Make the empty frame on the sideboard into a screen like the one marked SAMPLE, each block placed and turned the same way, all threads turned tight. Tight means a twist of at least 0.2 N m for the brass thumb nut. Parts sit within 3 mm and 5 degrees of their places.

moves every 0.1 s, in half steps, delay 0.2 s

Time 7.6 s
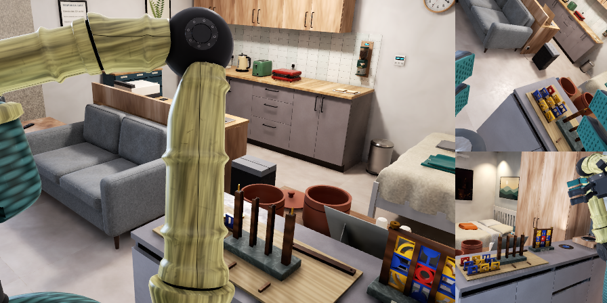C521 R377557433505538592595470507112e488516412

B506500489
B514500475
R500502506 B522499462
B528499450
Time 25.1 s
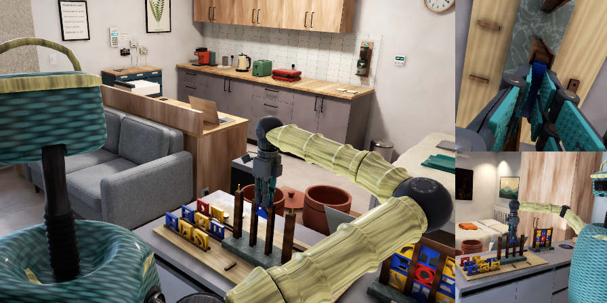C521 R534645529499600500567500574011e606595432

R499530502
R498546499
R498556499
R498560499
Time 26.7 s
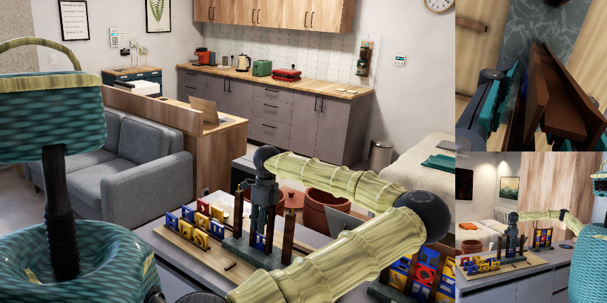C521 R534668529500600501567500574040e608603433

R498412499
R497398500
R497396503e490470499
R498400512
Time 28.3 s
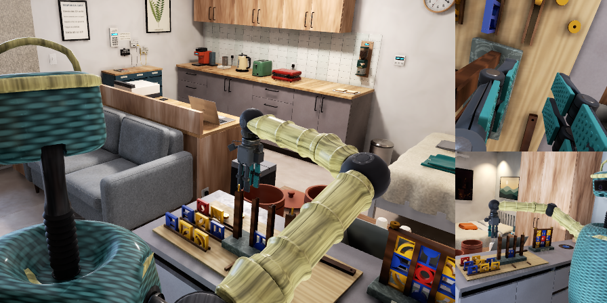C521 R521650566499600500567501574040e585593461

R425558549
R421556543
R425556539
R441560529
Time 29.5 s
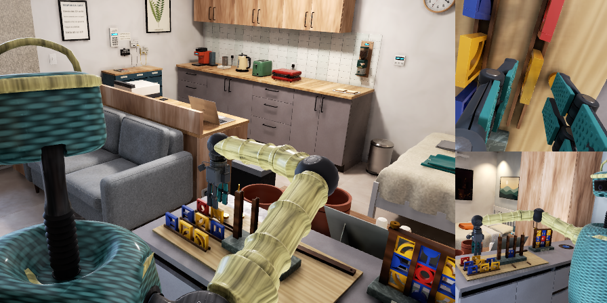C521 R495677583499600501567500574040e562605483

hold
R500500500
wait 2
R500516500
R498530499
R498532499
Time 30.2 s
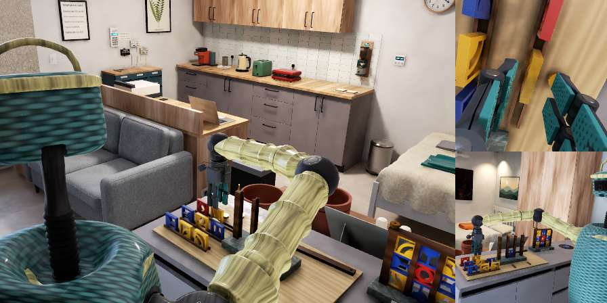C521 R495678583499600501567500574040e562605483

R498524499
R498514499
hold
hold
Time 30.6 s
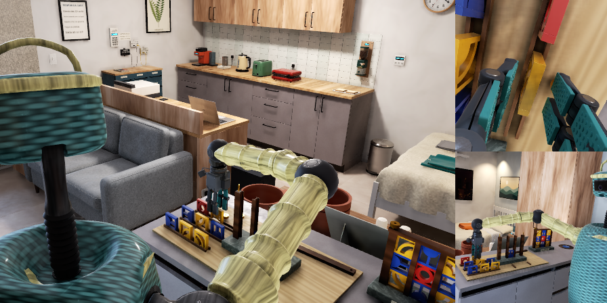C521 R495684583499600501568500574040e562607484

R500500500500500500460
hold
hold
hold
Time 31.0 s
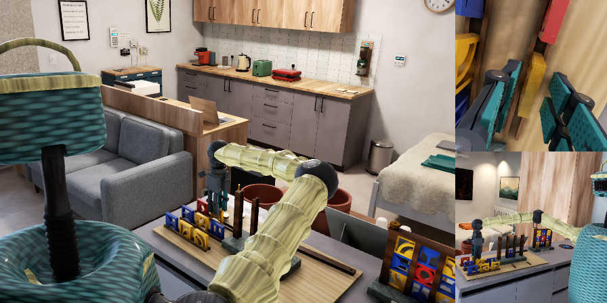C521 R495684583499600501567500574023e562608484

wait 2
R498490499
R497474500
R500446500
R501416498
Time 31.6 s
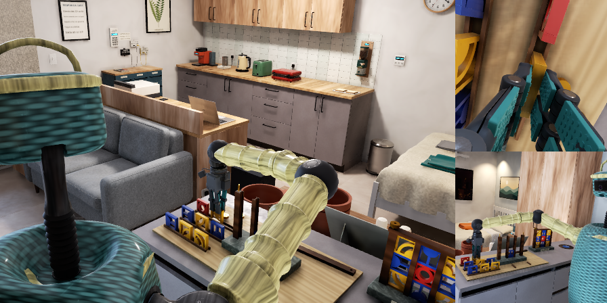C521 R495684583499600501568500574011e562608484

R505396497
R512392495
R522394493e508460481
R533398489e515464476
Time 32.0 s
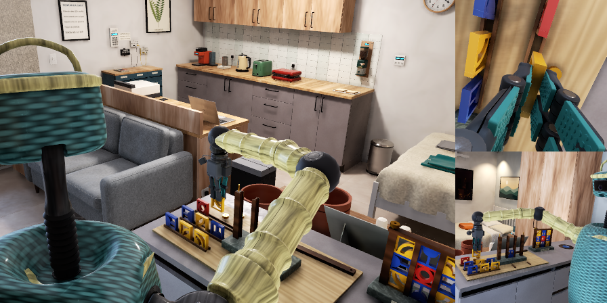C521 R496668583499600501567500574011e562600482

R547406482
R560414475
R574428468
R582444462
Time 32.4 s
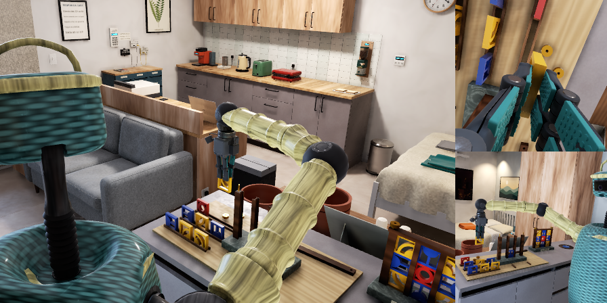C521 R503646581499600501568500574011e566591476

R575452446
R554452427
R528450411
R506454403
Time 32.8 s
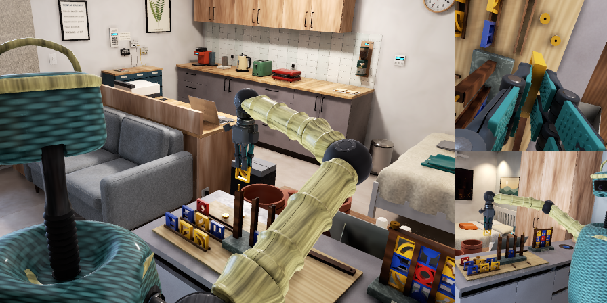C521 R520632572499600501567500574011e577587465

R493462403e545492444
R490474407497498500500
R491498427
R492530451
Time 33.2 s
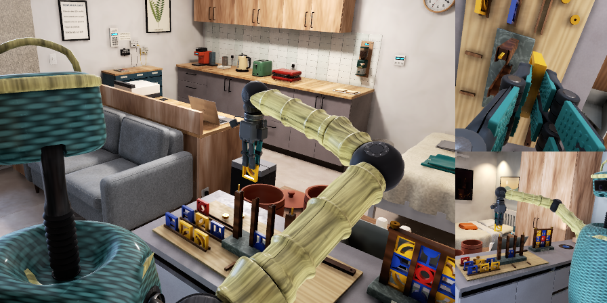C521 R523623552500600502567499574011e588583451

R492544475
R495538493
R497522497
R498510499
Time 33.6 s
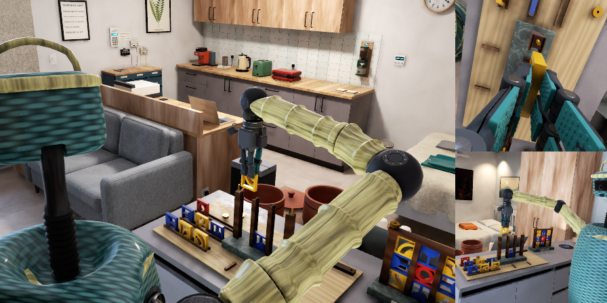C521 R522627540499600501567500574011e594585444

hold
hold
hold
R498498499
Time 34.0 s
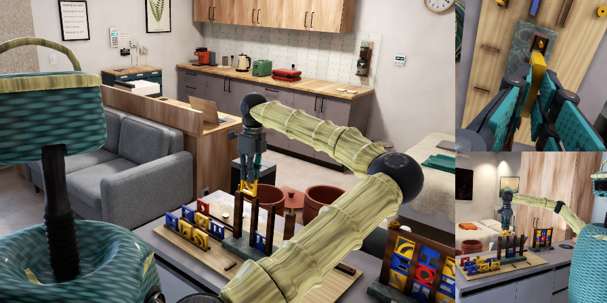C521 R521630540499600501567500574011e595586444

hold
R496496499
hold
hold
R500500500
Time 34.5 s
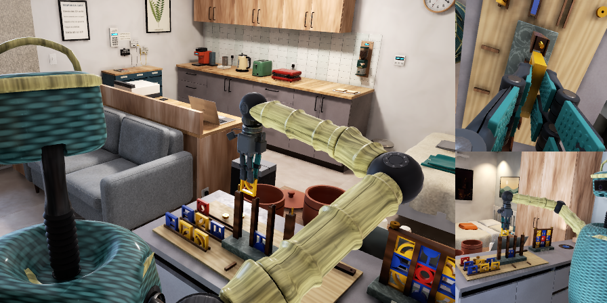C521 R521629540499600501567500574011e595586444

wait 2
R498504499
R500506500
R500508500
R498510499
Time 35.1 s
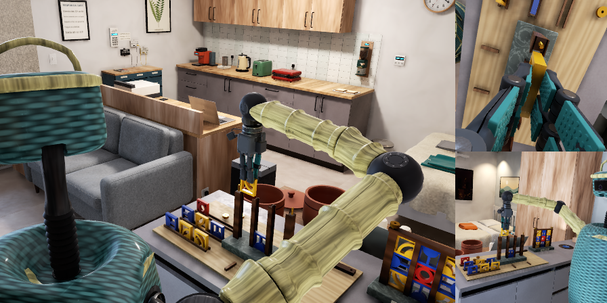C521 R521630540499600501567500574011e595586444

R498512499
R497510500
R497508500
R498510499
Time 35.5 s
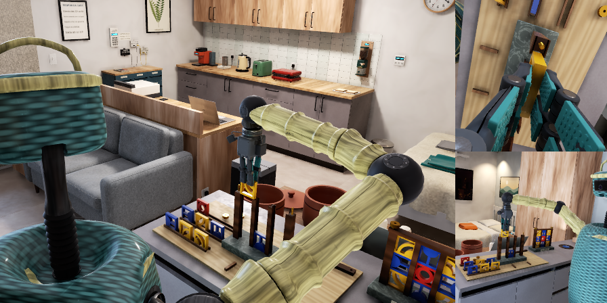C521 R521632540499600501567500574011e595587444

R498510499
R500510500
R500510500
R498510499
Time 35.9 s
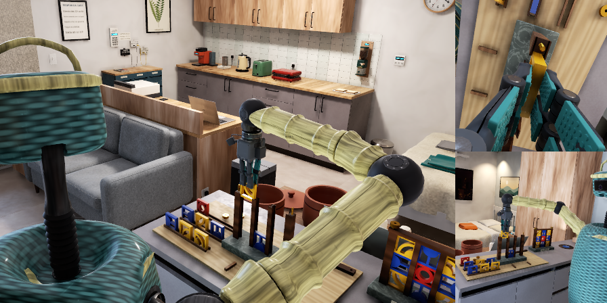C521 R521635540499600501567500574011e595588444

R498510499
R498510499
R497510500
R497508500
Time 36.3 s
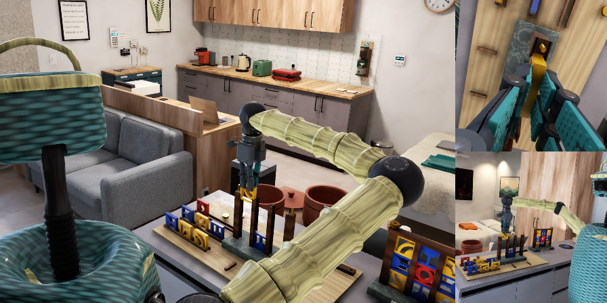C521 R521637540499600501567500574011e596588444

R498508499
R498510499
R498510499
R498510499
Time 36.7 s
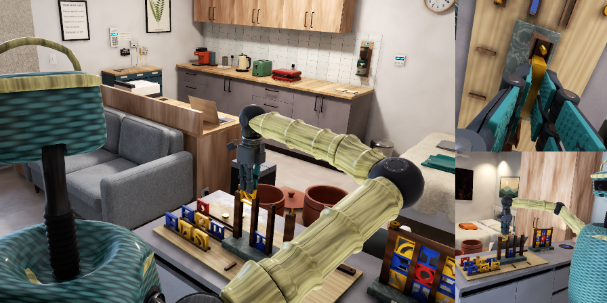C521 R521639540499600501567500574011e596589445

R498510499
R498510499
R497510500
R497510500
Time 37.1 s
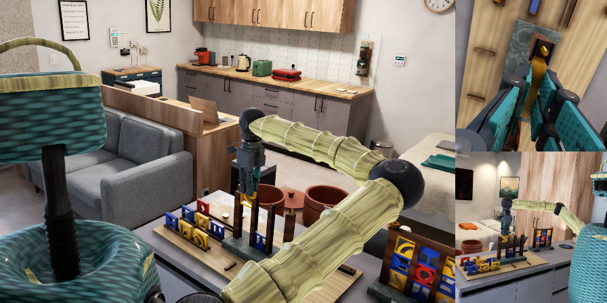C521 R521642540499600501567500574011e596590445

R498510499
R498506499
R498502499
hold
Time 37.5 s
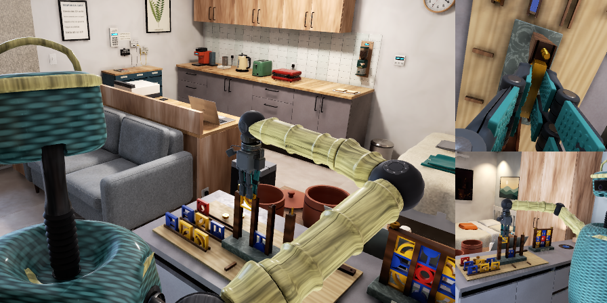C521 R521644540499600501567500574011e596591445

hold
R498514499
R498532499
R498546499e506524505
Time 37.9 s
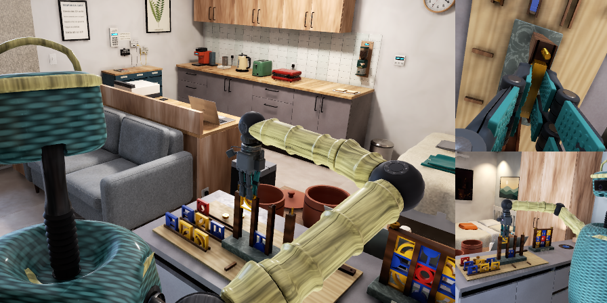C521 R521645540499600501567500574011e597591445

R498554499
R498560499499500502500
R498558499
R498550499
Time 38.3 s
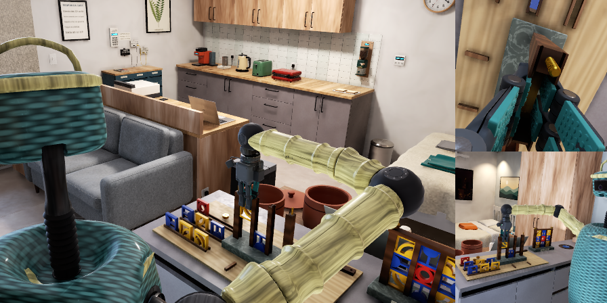C521 R521656540500600501567500574011e598595446

R498544499
R498530499
R498518499500500500528
hold
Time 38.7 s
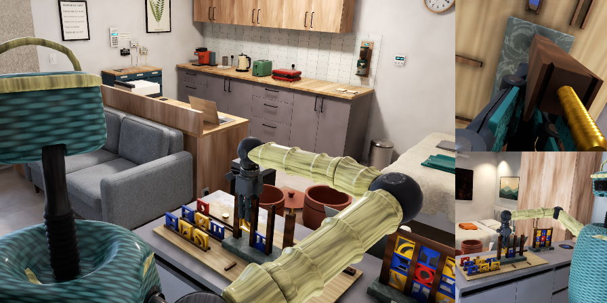C521 R521666540499600501567500574011e598599447

hold
hold
R499496502
R499484502
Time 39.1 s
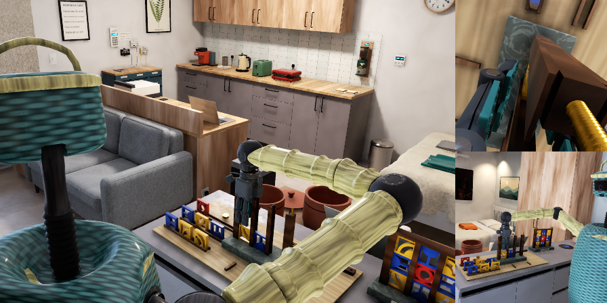C521 R521668540499600501567500574040e598600447

R498464499
R498436499
R498412499e494474495
R497400500
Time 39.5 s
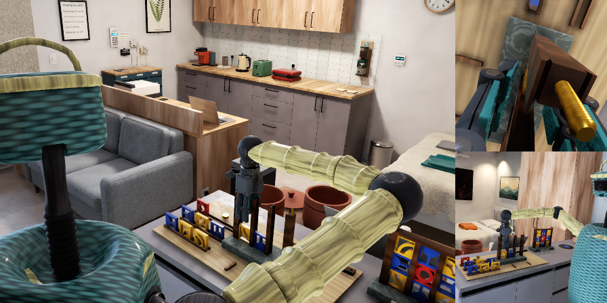C521 R521663540499600501567500574040e598598446

R497396503
R488402508
R476416516
R453448534
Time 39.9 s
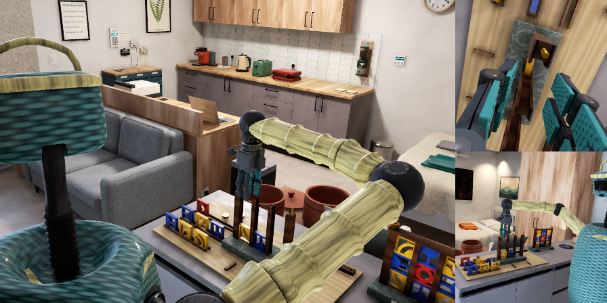C521 R521641540499600501567500574039e597591445

R431482547
R420508558e437490568
R417522561e435500571
R417528558e433506569
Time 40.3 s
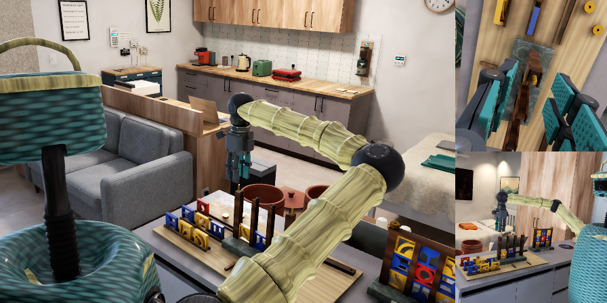C521 R510632548499600500567500574039e587584452

R418532556
R425548552
R436566545503502500500
R453586534
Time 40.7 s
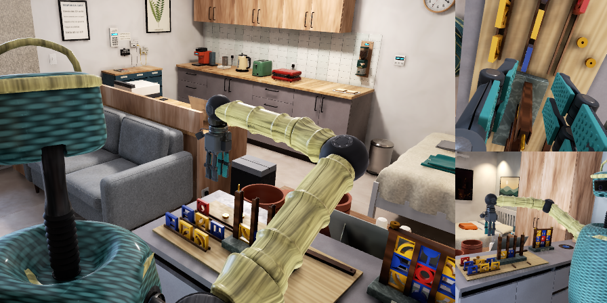C521 R492638561499600500567501574039e573585467

R469596524
R481600513
R488598508
R492590504
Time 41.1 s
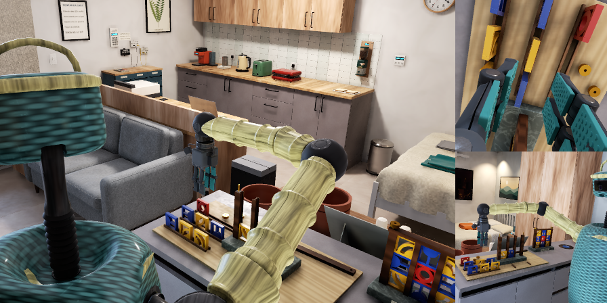C521 R483657568500600500568500573039e564591477

R496574502
R498550499
R501530498e503520505
R500514500500500500500
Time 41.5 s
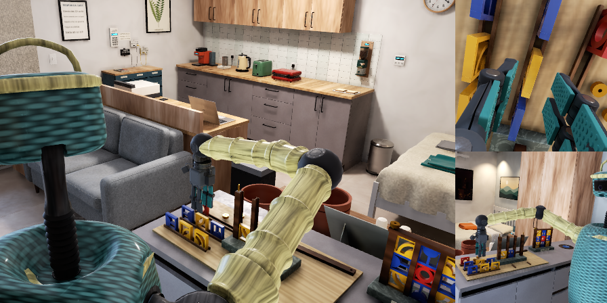C521 R481675569499600500568500573040e563599481

hold
hold
hold
R500514500
R500528500
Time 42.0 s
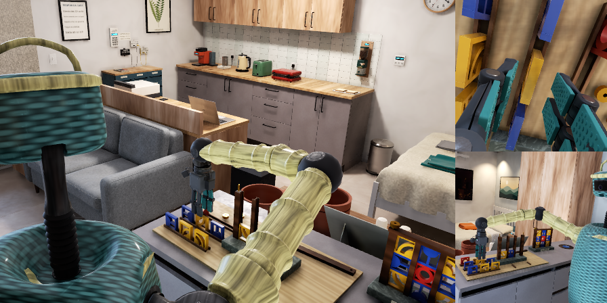C521 R481677569499600500568500573040e563601482

R500532500
R498526499
R498514499
hold
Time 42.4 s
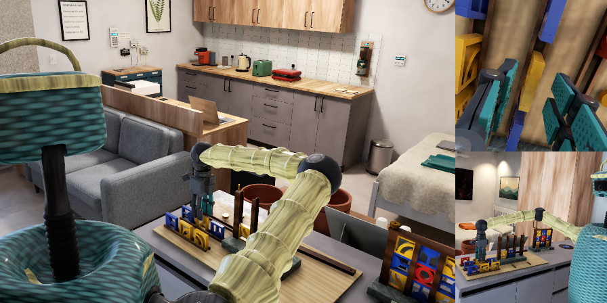C521 R482682569499600500568500573040e563603482

hold
R500500500500500500460
hold
hold
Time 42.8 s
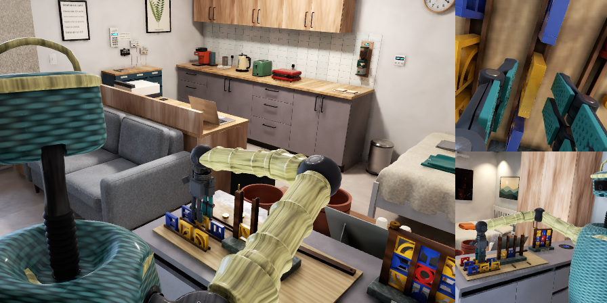C521 R481684569499600500568500573039e563604482

hold
hold
hold
R498490499
R498476499
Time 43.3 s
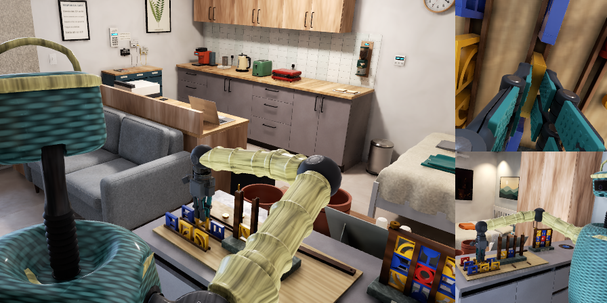C521 R481684569499600500568500573011e563604482

R500452497
R502424494
R508408481
R517410462
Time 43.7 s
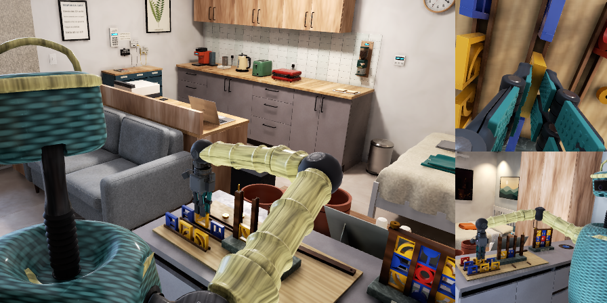C521 R482677568499600501568500573011e564602482

R528422442
R537436429e557474446
R540448421
R546452421
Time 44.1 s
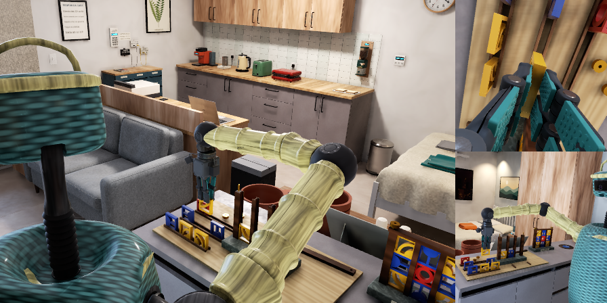C521 R486659559499600501568499574011e569592474

R552450423
R556450427
R561448434497498500500
R565448439
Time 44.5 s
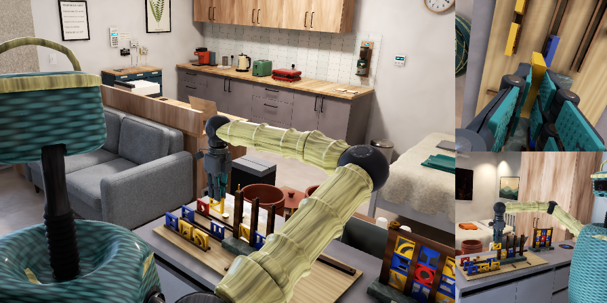C521 R497648542499600501568499574011e583588460

R571450445
R575450448e551506431
R579450454e547510432
R582450462e542510436
